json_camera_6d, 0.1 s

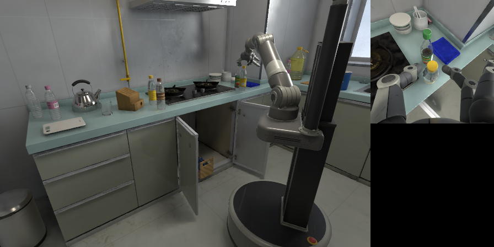R 543 -542 1845, 10 29 95, 100 -3 -9, 47, tips 0 -37 176, 30 124 158, 0 34 178, -30 122 159. Base. Camera 1290, -3 -92 -39
{"arm": {"position": [0.543, -0.542, 1.845], "rotation": [-0.002, -0.956, 0.294, 0.995, -0.030, -0.092], "gripper": 0.047, "thumb": [0.000, -0.037, 0.176], "index": [0.030, 0.124, 0.158], "middle": [0.000, 0.034, 0.178], "ring": [-0.030, 0.122, 0.159]}, "base": [0.000, 0.000, 0.000]}

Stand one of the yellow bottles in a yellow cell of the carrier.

{"arm": {"position": [0.545, -0.533, 1.859], "rotation": [-0.007, -0.958, 0.286, 0.996, -0.032, -0.083], "gripper": 0.048, "thumb": [0.000, -0.037, 0.176], "index": [0.030, 0.125, 0.157], "middle": [0.000, 0.034, 0.178], "ring": [-0.030, 0.126, 0.156]}, "base": [0.000, 0.000, 0.000]}
